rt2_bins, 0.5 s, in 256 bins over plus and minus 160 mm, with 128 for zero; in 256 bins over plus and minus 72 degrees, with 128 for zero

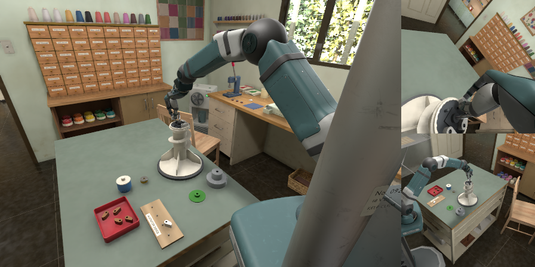R 693 298 276, 6 -8 -100, 85 52 1, 1, tips 16 35 124, 16 58 125, 7 44 68. Base. Camera -176 328 635, 87 -16 -46, -17 -99 2

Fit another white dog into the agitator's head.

0 128 127 112 128 128 128 255 128 128 128 128 128 128 128 128 128 128 128 128
